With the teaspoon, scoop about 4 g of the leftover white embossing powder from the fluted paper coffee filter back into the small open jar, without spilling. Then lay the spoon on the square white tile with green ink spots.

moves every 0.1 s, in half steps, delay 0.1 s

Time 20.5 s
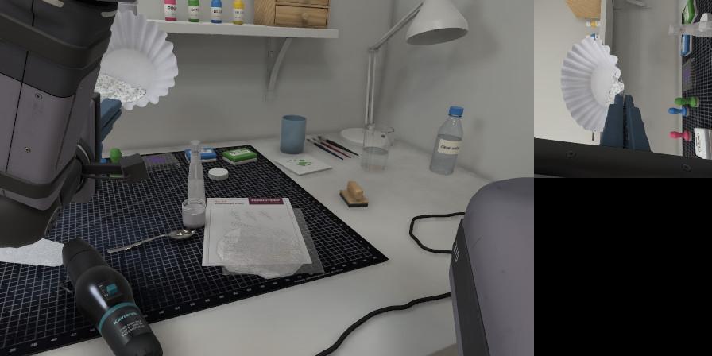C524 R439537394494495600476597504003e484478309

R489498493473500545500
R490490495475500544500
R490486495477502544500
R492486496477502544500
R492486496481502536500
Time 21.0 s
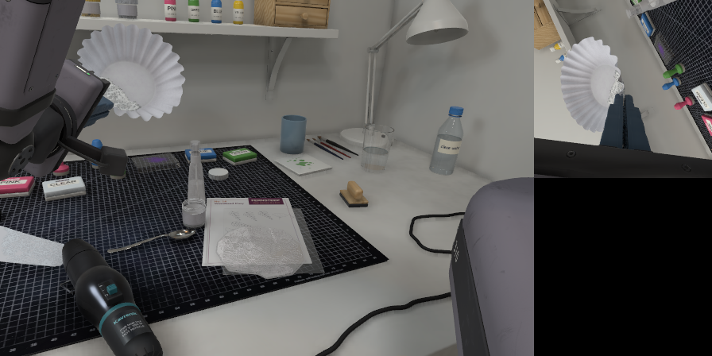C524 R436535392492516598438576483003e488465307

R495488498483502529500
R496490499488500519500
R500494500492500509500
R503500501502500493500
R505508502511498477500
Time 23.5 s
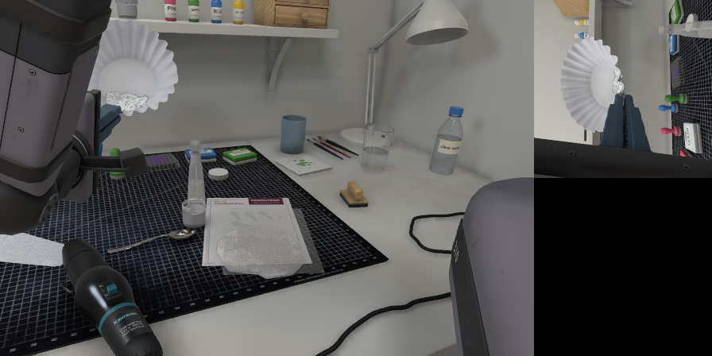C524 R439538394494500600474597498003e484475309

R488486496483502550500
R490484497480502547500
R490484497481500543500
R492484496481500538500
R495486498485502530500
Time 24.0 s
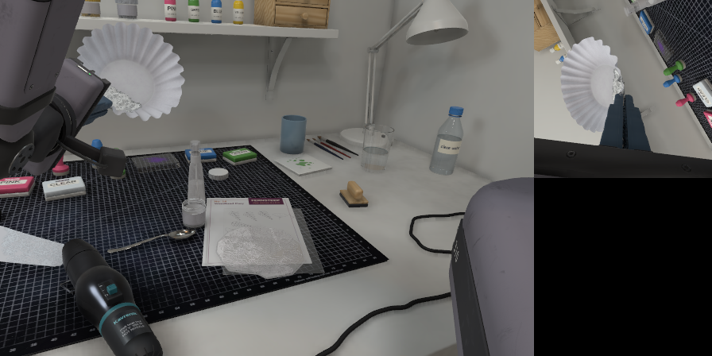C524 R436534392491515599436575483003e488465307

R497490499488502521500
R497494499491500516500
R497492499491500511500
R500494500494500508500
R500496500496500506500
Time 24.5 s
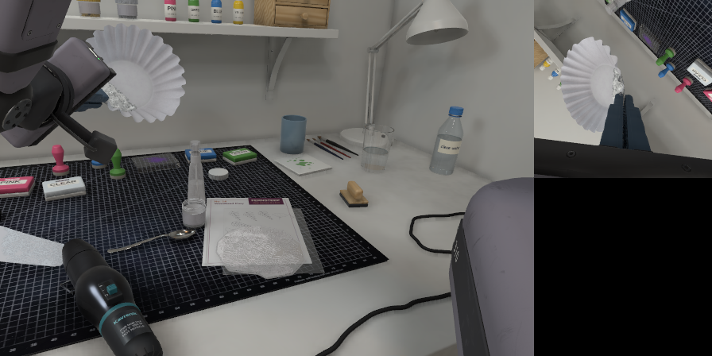C524 R435532392489522597426563477003e491459307

hold
hold
hold
hold
hold
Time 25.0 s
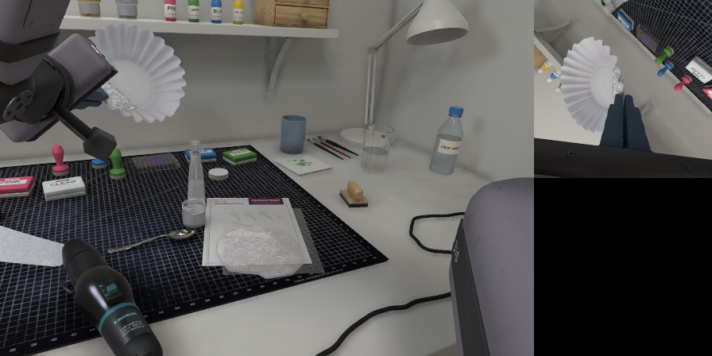C524 R435532392489523597425562477003e492459307

hold
hold
hold
hold
R500508500497498497500
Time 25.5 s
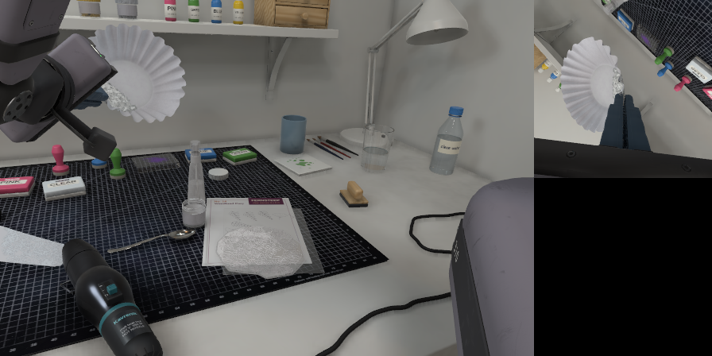C524 R435532392489523597425562477003e492459307

R503518501492494490500
R506534500487490481500
R508548499483486474500
R508560499479482469500
R511568501475480464500
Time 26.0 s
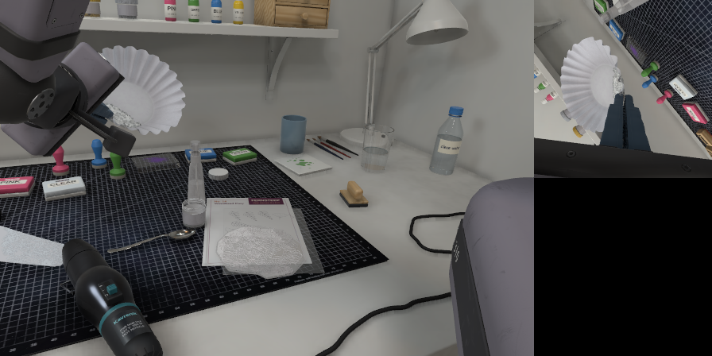C524 R436542392485538591442571461003e494457309

R512570498474480462500
R511568496475480464500
R509568495475480464500
R507566496473480465500
R506566492471480465500
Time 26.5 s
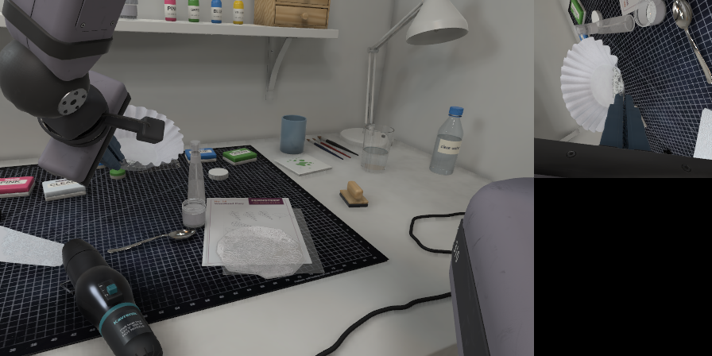C524 R439561392487563576478573435003e495459315

R502564489472480467500
R501558489476482472500
R499552492480486477500
R501544496487490486500
R501532497493494492500
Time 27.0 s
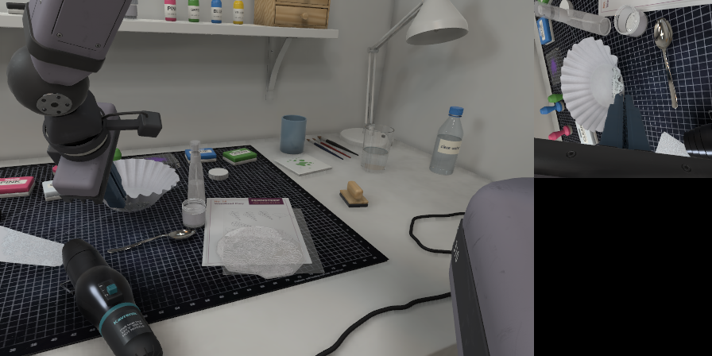C524 R440577389494580560504560420003e492467320

R501520497
R500512500
hold
hold
hold
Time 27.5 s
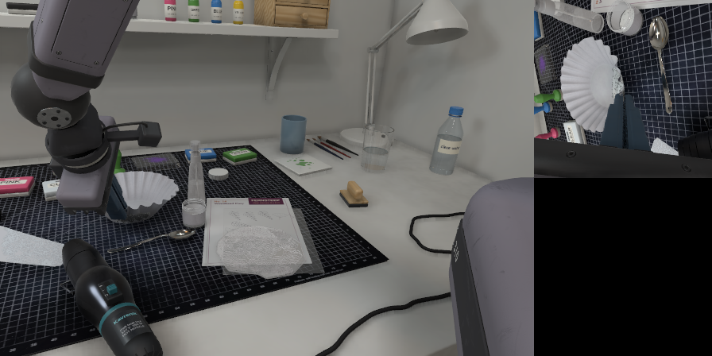C524 R440580389495581559506559420003e492470320

hold
hold
R500500500500500500518
hold
hold
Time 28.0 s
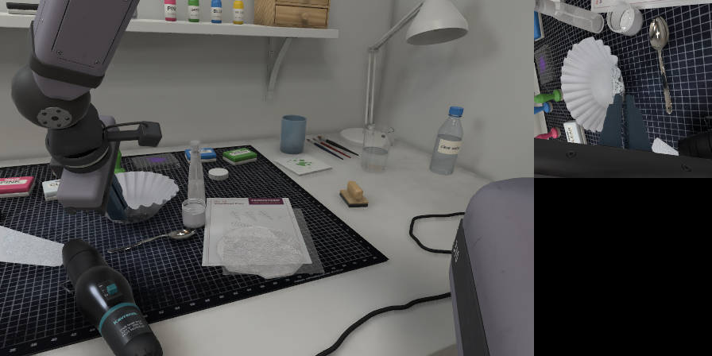C524 R440580389495581559506559420021e492470320

hold
R501498497
R500494494
R501486489
R507478483494498496500
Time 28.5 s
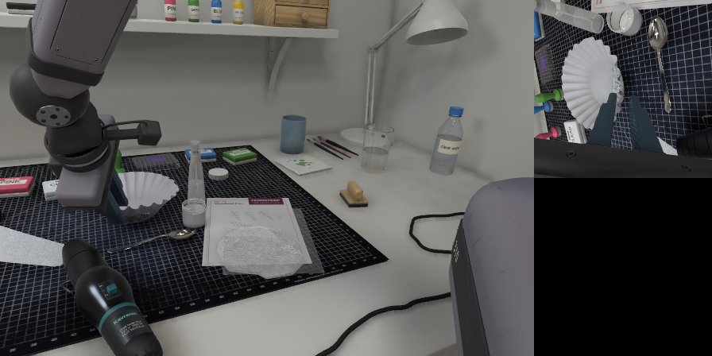C524 R440579388495581559506559420021e492468319

R514472478487494487500
R523478480478490478500
R528486482469486472500
R535490484461484467500
R539492485455480462500
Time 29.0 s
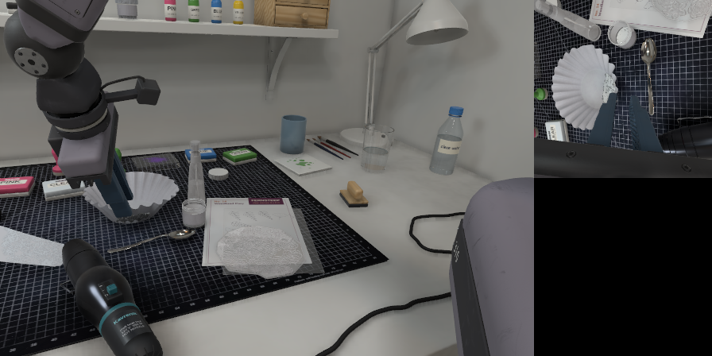C524 R447573383508592539525536410021e495465322

R537500483455480462500
R531512485464484468500
R519528487476488479500
R508540493487494487500
R503540497
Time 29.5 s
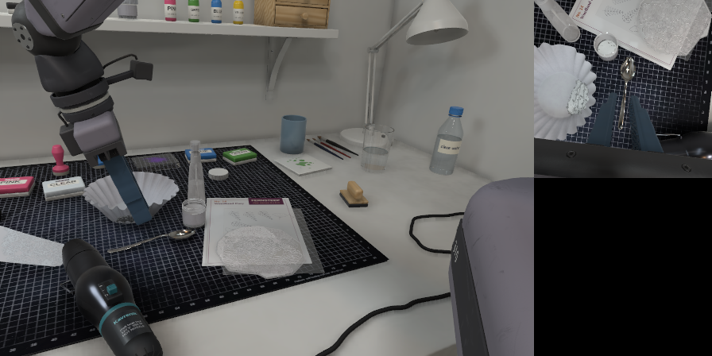C524 R453578379528595515541502409021e492483328

R499530498
R497516499
R498506501
hold
hold
hold
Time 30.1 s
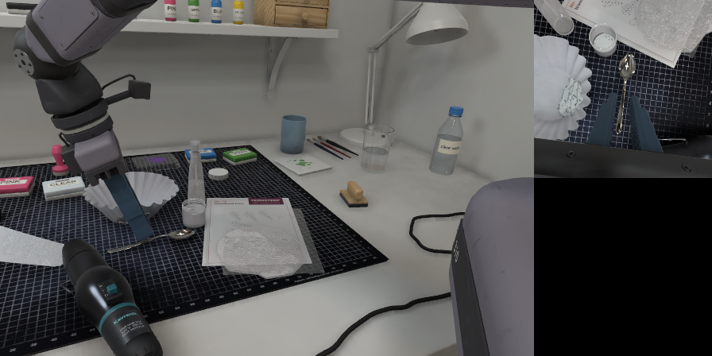C524 R453582379529595515541501409021e491487328

R500504500498500501500
R500510500
R500520500498500501500
R499524498499500503500
R499520498
R499514498
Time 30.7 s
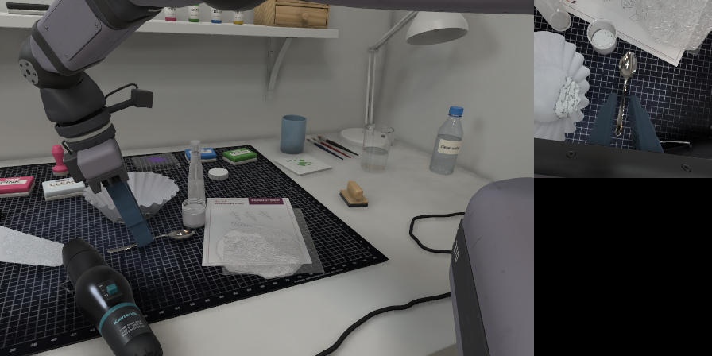C524 R453586379528595513541501409021e491489329

hold
hold
R500500500498500501479
hold
R500500500
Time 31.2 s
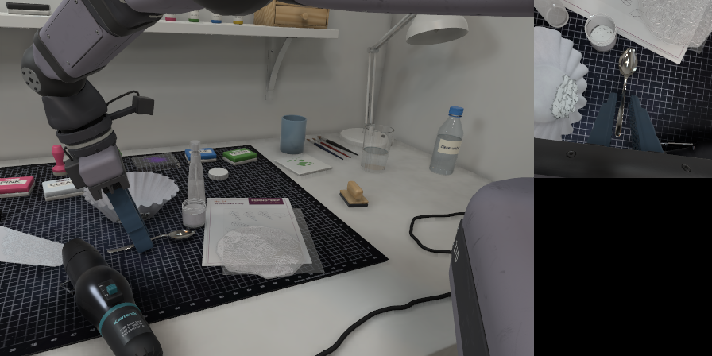C524 R453588379527595513541500409018e491490329

hold
hold
hold
R505494496502498499500
R511488490501496497500
R519482483504490494500
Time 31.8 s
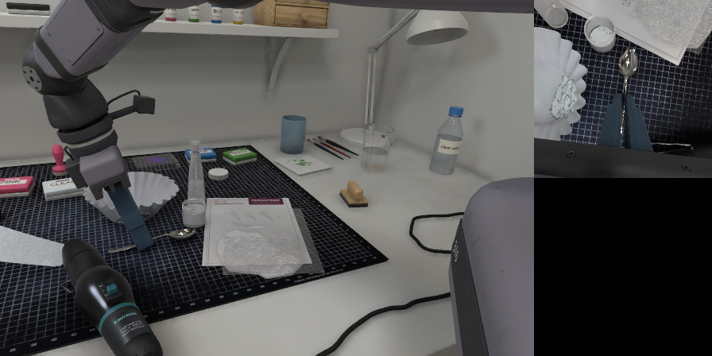C524 R454587378528595514543500410006e491487329

R523482481511482488500
R523486481516472480500
R519490483517466475500
R518492485519464475500
R517492488519464476500
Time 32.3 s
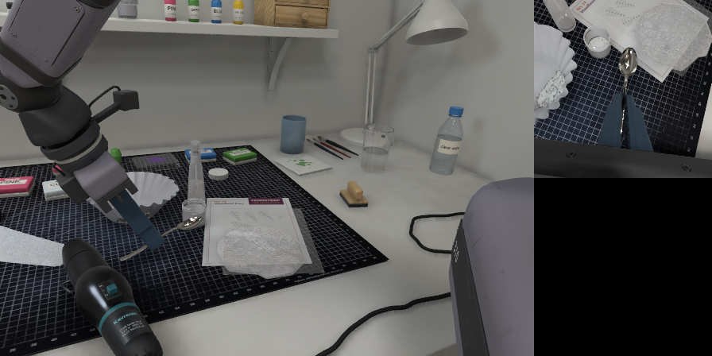C524 R460583373538586535565502424006e488477320

R513498489516472480500
R508506491512482485500
R505518496509492489500
R502520499508498493500
R502522499505500496500
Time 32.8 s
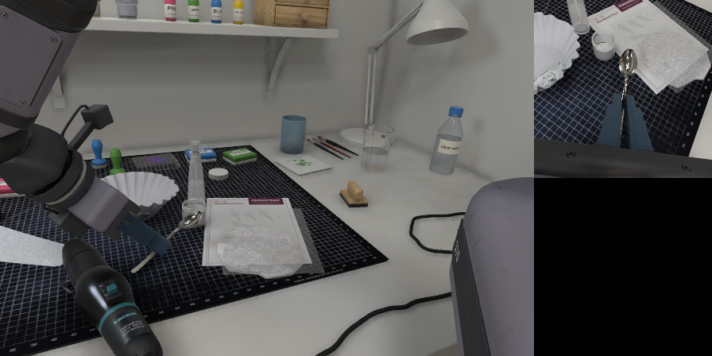C524 R462585372542576551576501435006e485480314

R500516500
hold
hold
hold
R499490498498500501500
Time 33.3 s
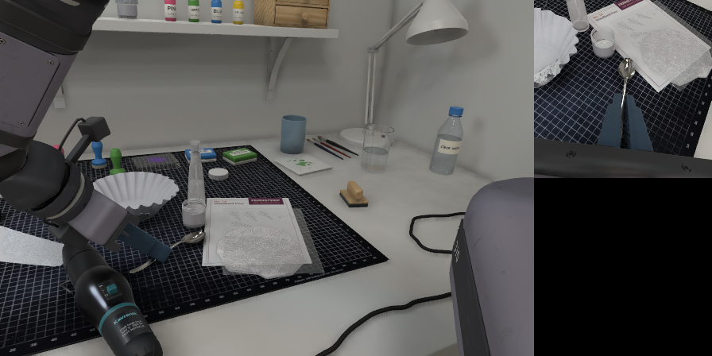C524 R462587372542575552576502435006e484482314

R501476497495496504500
R506452498488492508500
R508434497483488512500
R501430497480480511500
R493440498482472508500
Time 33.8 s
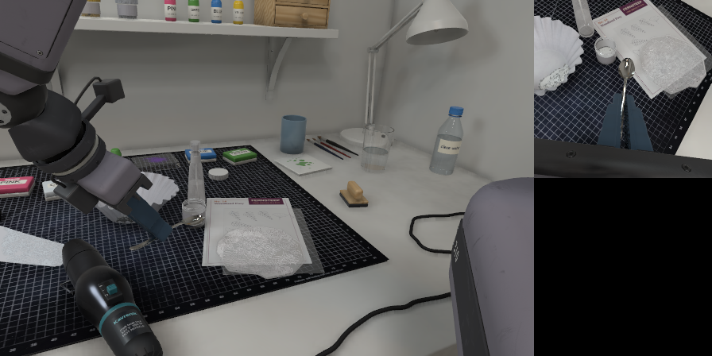C524 R462573371530583546583501444006e492463314

R481462500483458506500
R469480502484446503500
R463490502486438503500
R461494503486436503500
R465496502486440503500
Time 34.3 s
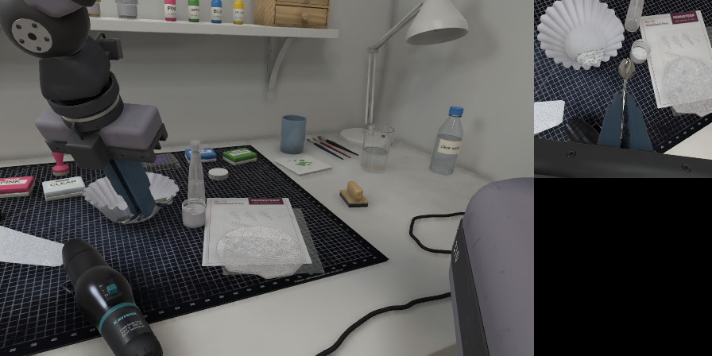C524 R455567371508590543599498486006e499453314

R466496501489446504500
R475498500492460503500
R485498499496474501500
R494500500498488501500
R497500499498496501500
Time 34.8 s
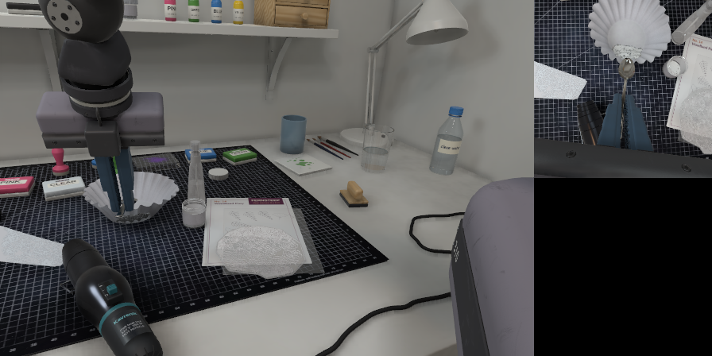C524 R449567371491593536597500525006e504449316

hold
R500500500
hold
R503508501500496500500
R504514501497494499500
R507522496492494496500
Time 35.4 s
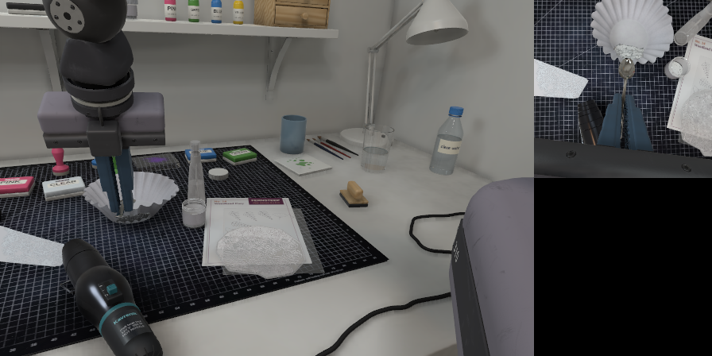C524 R449568371490593535596500527006e504450317

R508528491486494496500
R506528492479496494500
R504524494474498492500
R499516503471500491500
R494508508472500493500
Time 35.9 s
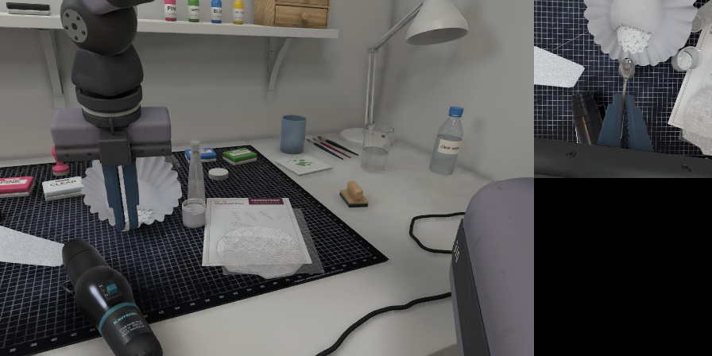C524 R450575370495598518595500530006e502457323

R494504513480500496500
R495502516491500499500
R496500518497500499500
R494500519
R494502519
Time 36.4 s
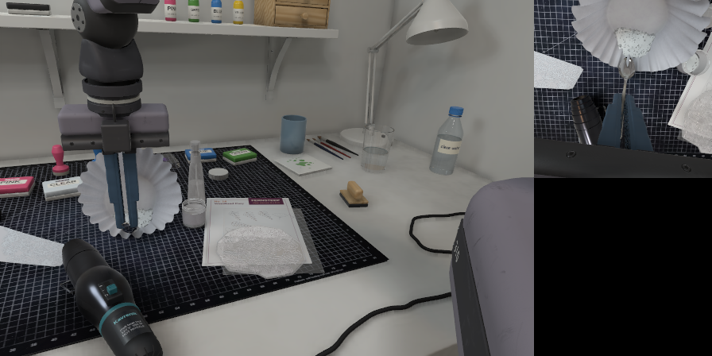C524 R449575374498600505595500530006e500465329

R494502519
R494502519
R494500521
R496502518
R494504515504500501500
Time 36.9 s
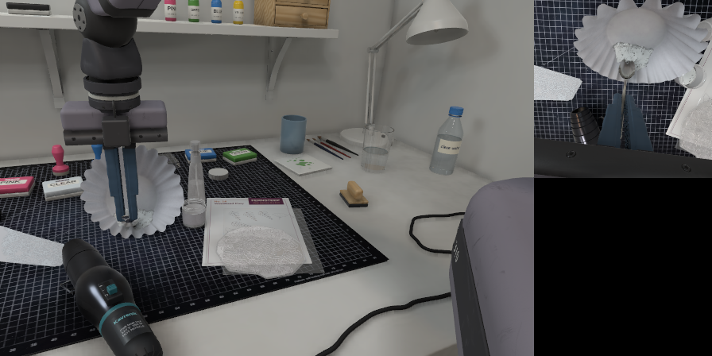C524 R447575379498600505595500530006e500469331

R496508508510500503500
R500510500515500506500
R502510495519500506500
R502510493521500506500
R502512495521500506500
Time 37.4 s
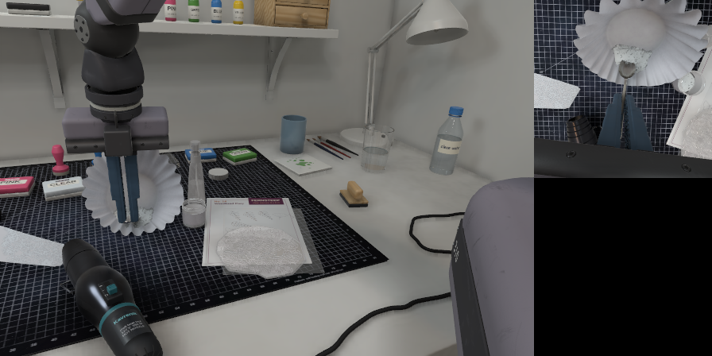C524 R447578380494598518595500530006e500463327

R502512495519500506500
R503512497519500506500
R501510497521500506500
R501510497523500505500
R501510497521500506500
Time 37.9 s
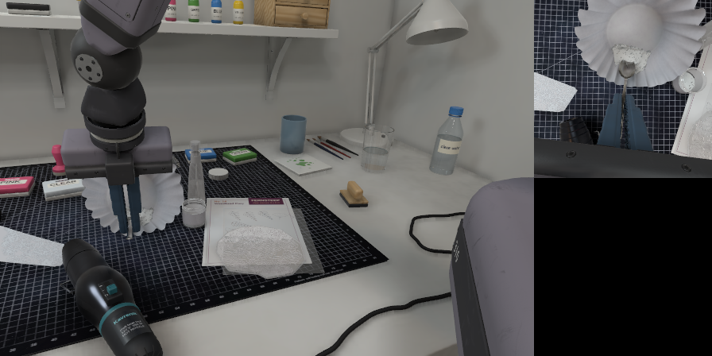C524 R447581379488593536595500530006e499460322

R502510499521500506500
R501508504521502506500
R499508504522502507500
R499504504523500507500
R499498504526500508500
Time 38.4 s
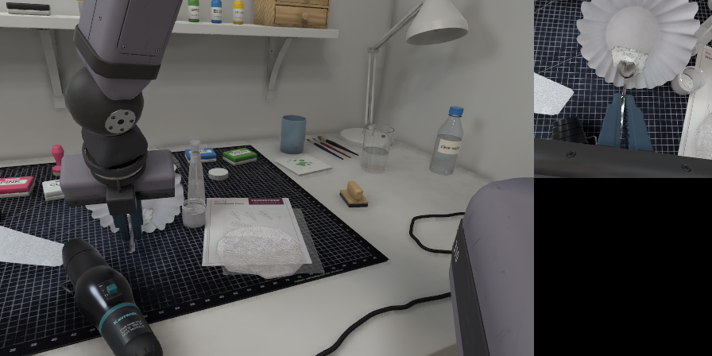C524 R448584379483583553595500530006e496461319

R499492503526500508500
R497488497520500508500
R498486494510500505500
hold
hold
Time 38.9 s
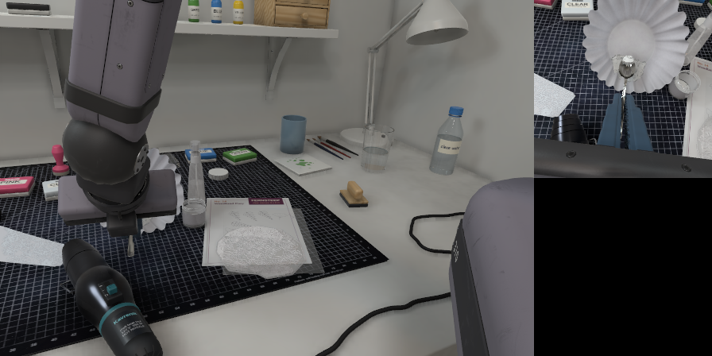C524 R447581378479572566595500530006e494462316

hold
hold
hold
hold
R503492497496504499500
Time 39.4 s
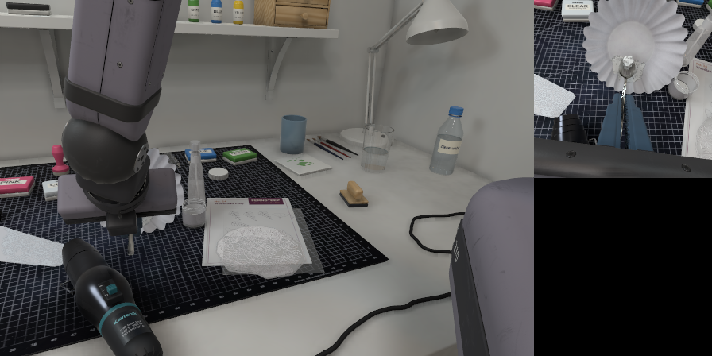C524 R447581378479572566595500530006e494462316

R506482492490508497500
R510472486484512495500
R511464483479516494500
R516462480475520496500
R528466476476528498500
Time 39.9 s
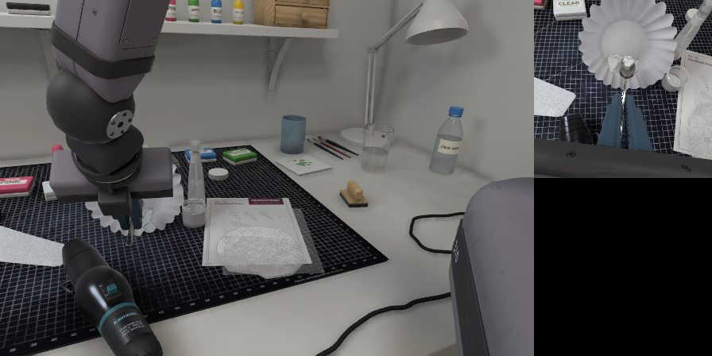C524 R450574375488581558598500520006e499454314

R533472480479536501500
R536480494480542505500
R534488512481546506500
R529492528482546510500
R524496534478544516500
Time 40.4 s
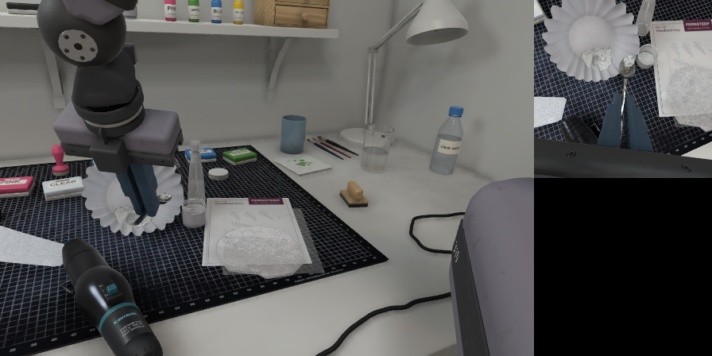C524 R458568374503590543598505483006e504450317

R519494531474538524500
R513488527471530531500
R510484522466522537500
R507484521463520540500
R505482521463522540500
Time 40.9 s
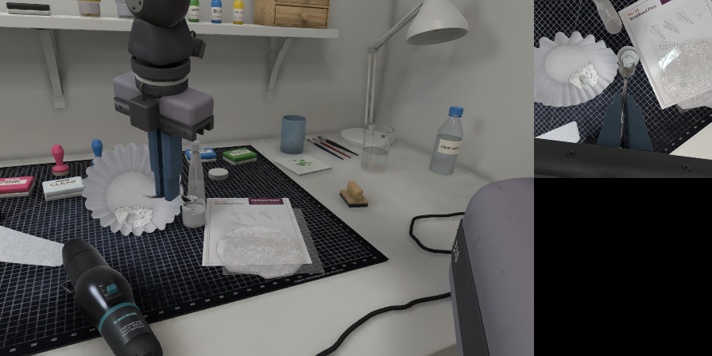C524 R463566382487598516585519451006e515449328

R505482521463524540500
R504484524463530540500
R505486526464536538500
R507488527465538535500
R507488527467538534500
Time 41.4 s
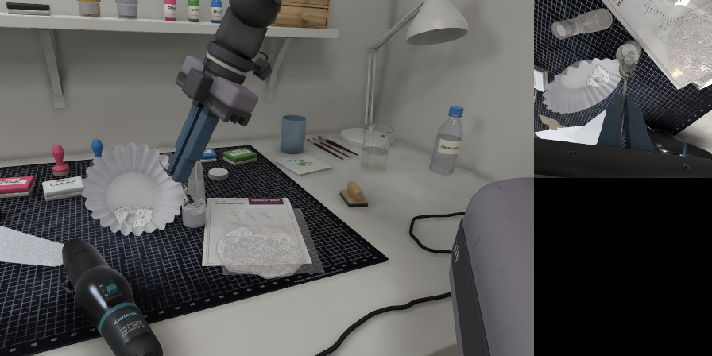C524 R465561389453588493559524423006e527454340

R508488529467538533500
R507488527470534529500
R506492519479524520500
R504496511489514512500
R501498504496506506500
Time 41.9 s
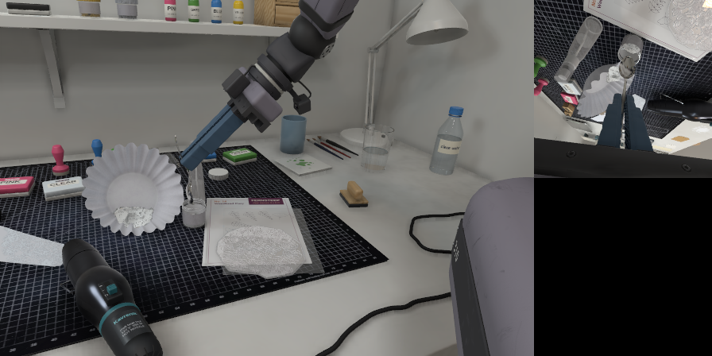C524 R467559396430571489528513405006e534459347

R500500500
hold
hold
R497502491508488491500
R494506481519474481500
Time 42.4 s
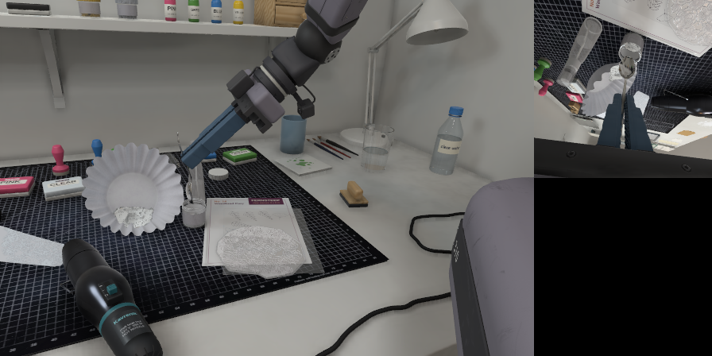C524 R468559395430570489528513405006e533459347

R490508470531460473500
R487508462540450463500
R488510460545446457500
R489510462542448456500
R489512462540454450500
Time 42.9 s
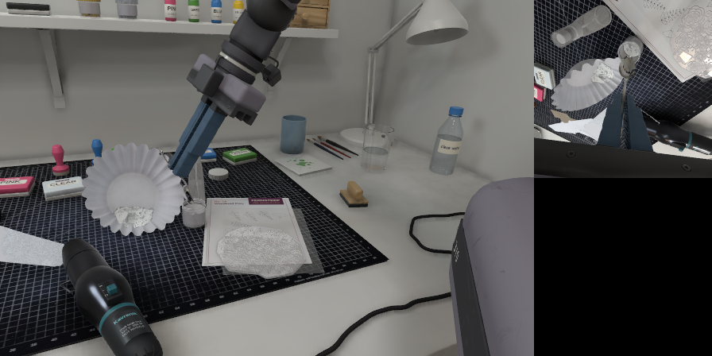C524 R464561386460591493570525433006e522451336

R487512462539460447500
R483510468535458454500
R480510473526452466500
R478512478518448477500
R470512481509446484500
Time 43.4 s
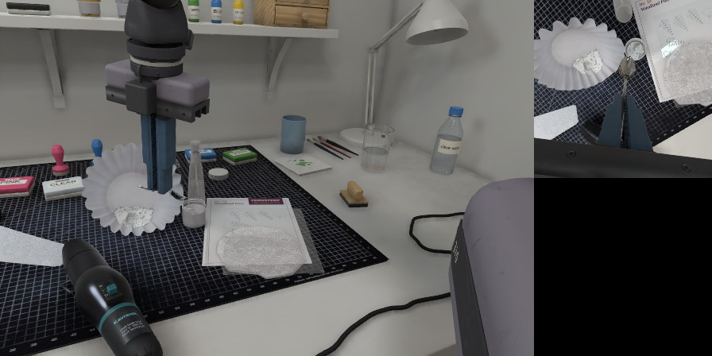C524 R459564378497599515597507476006e508451324

R456518481501456489500
R440528485492470494500
R430534488487482500500
R433536489485488501500
R452530495485492501500
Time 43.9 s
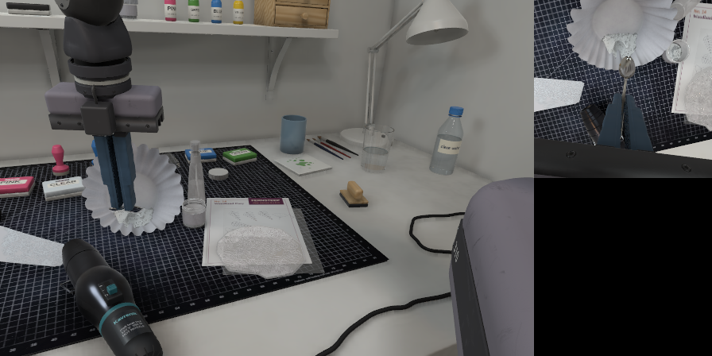C524 R445570373499599510600500507006e498465326

R475526502487496500500
R492518509490500501500
R498510513
R498504518498500501500
R498504520
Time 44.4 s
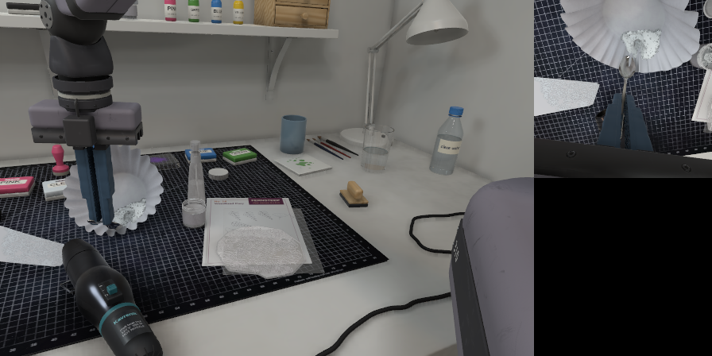C524 R440576375499600502600501510006e496476330

R499502522
R499502522
R498502520
R498502520
R499504515504500501500
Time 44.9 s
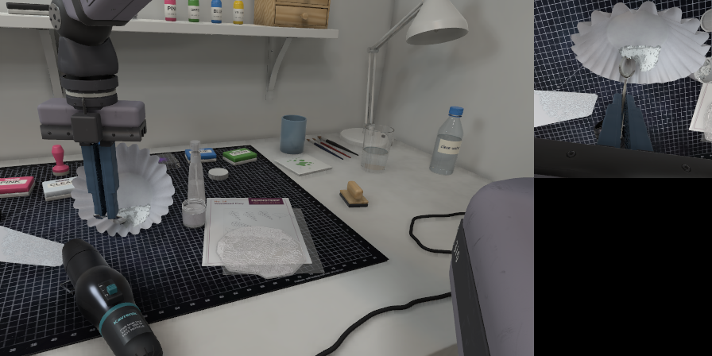C524 R439576380499600502600500510006e496482333

R499508509509500501500
R500510500515500501500
R501512496520500502500
R502512493522500501500
R502512495522500501500
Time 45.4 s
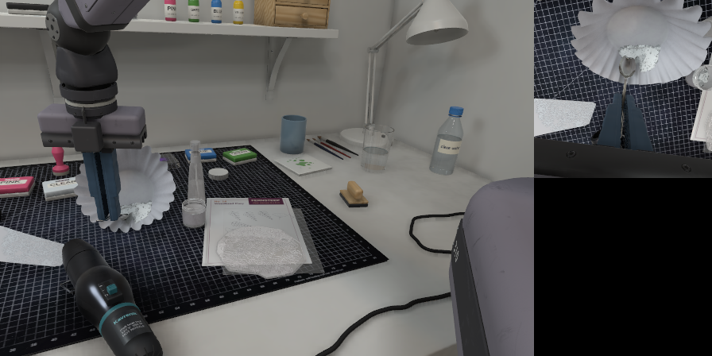C524 R439579381498599514600501510006e495474329

R501512496522500501500
R501512496524502502500
R501512497524502502500
R502512499526500502500
R503514501532500502500
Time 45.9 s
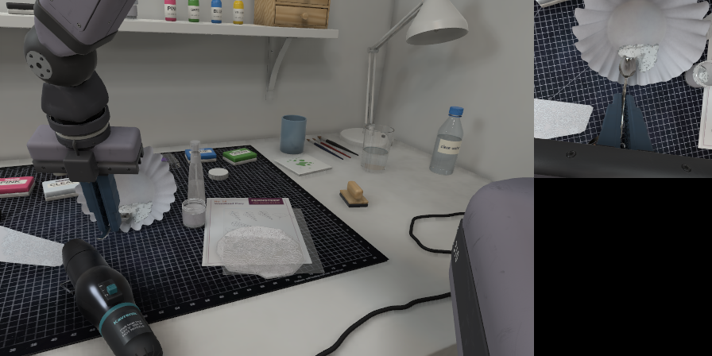C524 R439582381496593535600501509006e493469322

R501512504537500502500
R499502504535500503500
R499494504533500504500
R500488500524500502500
R498486494513500502500
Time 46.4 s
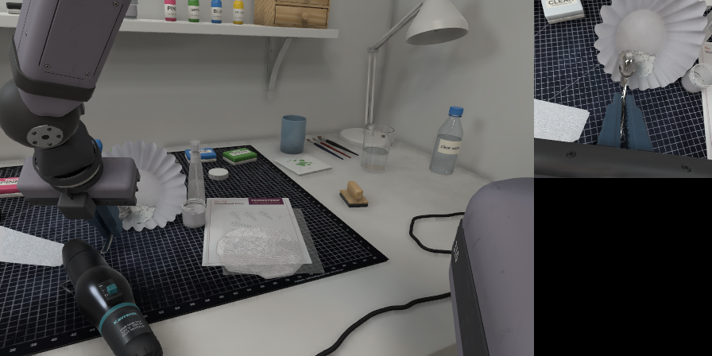C524 R439583381494578562600500510006e489469315

R499490496
hold
hold
hold
hold
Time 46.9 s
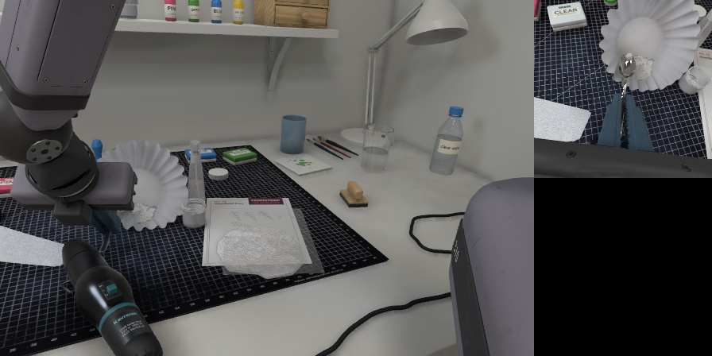C524 R439581380493576565600501510006e489469314

hold
hold
hold
hold
hold
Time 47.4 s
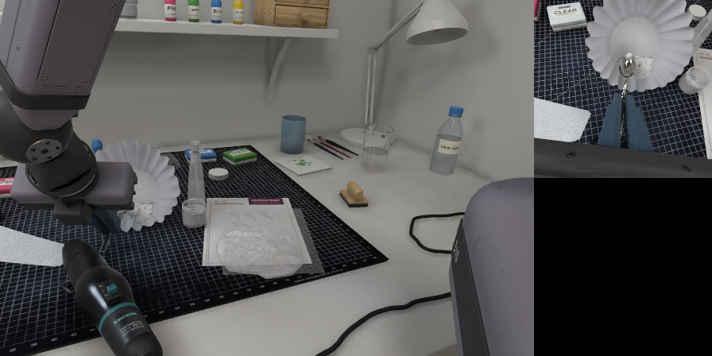C524 R439581380493576565600501510006e489469314

hold
hold
hold
hold
hold
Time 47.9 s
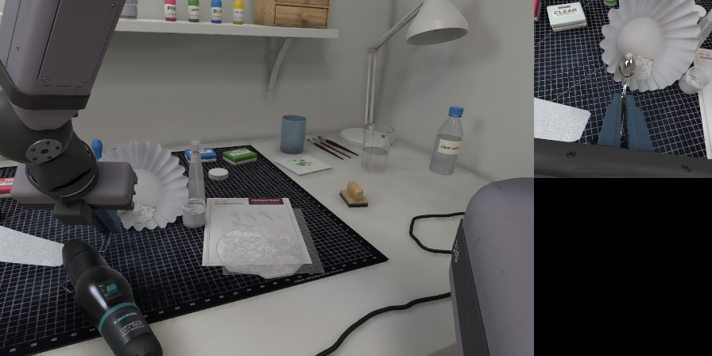C524 R439581380493576565600501510006e489469314

hold
hold
hold
hold
hold
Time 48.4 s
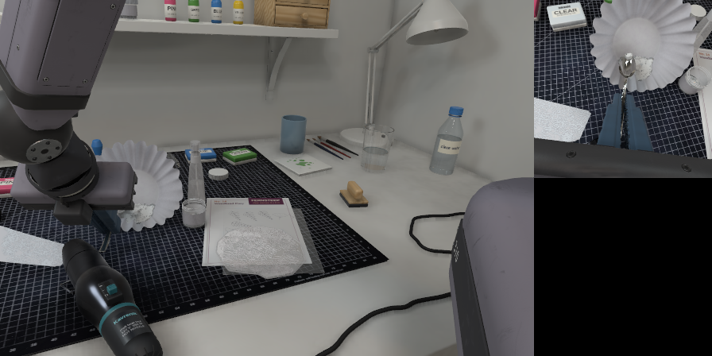C524 R439581380493576565600501510006e489469314

hold
hold
hold
hold
hold
